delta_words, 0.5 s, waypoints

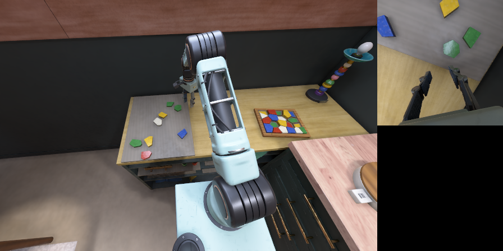R 0 638 653, 0 100 1, -68 -1 74, 54. Base. Head -6 54. Camera 1541, 0 81 58, 100 0 0

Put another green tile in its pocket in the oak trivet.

R left 70 down 15 away 5 cw 6 B500500500 E500499
